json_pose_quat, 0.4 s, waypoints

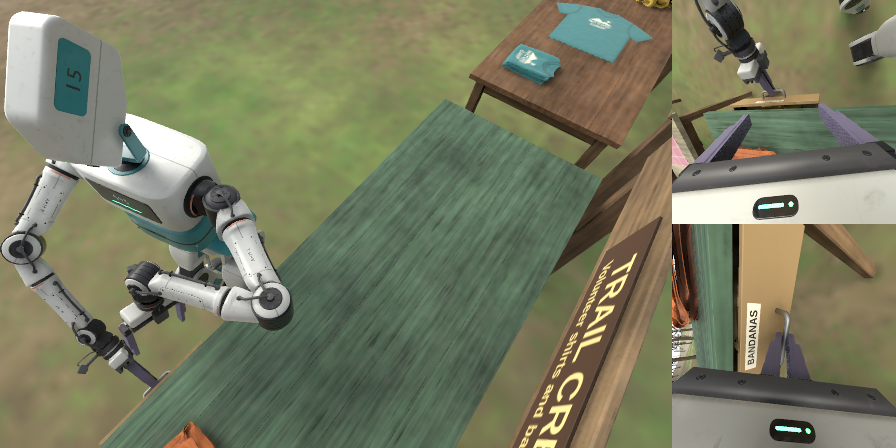R 504 134 704, 19 74 -65, -16 -63 -76, 10. L 372 176 962, 30 -9 -95, -92 25 -31, 126. Base. Camera 396 701 1965, -47 -19 -86, -41 91 2
{"right": {"position": [0.504, 0.134, 0.704], "rotation": [0.416, -0.900, 0.116, -0.054], "gripper": 0.010}, "left": {"position": [0.372, 0.176, 0.962], "rotation": [0.094, -0.601, 0.784, -0.127], "gripper": 0.126}, "base": [0.000, 0.000, 0.000]}

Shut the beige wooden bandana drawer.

{"right": {"position": [0.508, 0.147, 0.705], "rotation": [0.419, -0.898, 0.120, -0.056], "gripper": 0.000}, "left": {"position": [0.373, 0.176, 0.961], "rotation": [0.093, -0.601, 0.784, -0.127]}}
